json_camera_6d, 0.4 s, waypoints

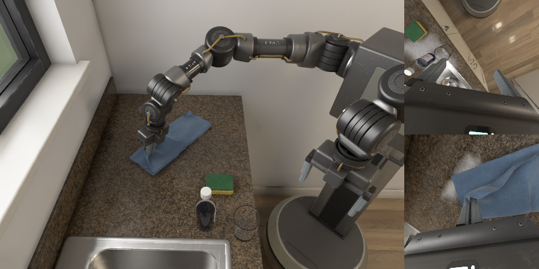R -194 58 1046, -25 69 68, 62 -42 66, 2. L 282 131 632, -1 70 72, 69 52 -50, 110. Camera 850, 1 -70 -72
{"right": {"position": [-0.194, 0.058, 1.046], "rotation": [-0.741, -0.585, 0.329, 0.624, -0.420, 0.658], "gripper": 0.002}, "left": {"position": [0.282, 0.131, 0.632], "rotation": [0.721, -0.493, 0.487, 0.693, 0.519, -0.501], "gripper": 0.110}}

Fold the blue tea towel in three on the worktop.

{"right": {"position": [-0.244, 0.072, 1.075], "rotation": [-0.721, -0.648, 0.246, 0.571, -0.354, 0.741], "gripper": 0.022}, "left": {"position": [0.282, 0.131, 0.632], "rotation": [0.721, -0.493, 0.487, 0.693, 0.519, -0.501], "gripper": 0.110}}
